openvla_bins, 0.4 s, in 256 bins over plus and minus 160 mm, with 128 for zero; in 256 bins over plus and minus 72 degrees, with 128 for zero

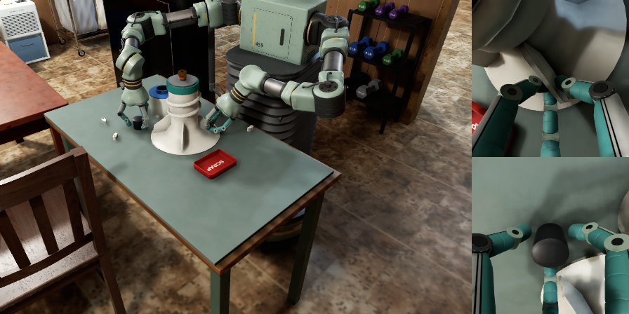R -360 -129 1415, -3 80 61, 98 -9 17, 52, tips 0 -34 146, 29 16 146, -29 17 146. L -91 -106 1368, -61 64 47, -2 -60 80, 0, tips 0 14 145, 5 -2 145, -4 -2 145. Base. Camera 1550, 3 -80 -61

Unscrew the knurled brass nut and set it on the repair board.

130 108 112 127 130 130 84 128 132 129 125 126 128 131 126 129 128 128 128 128 128 128 87 128 128 128 128 128 128 128 128 128 128 128 128
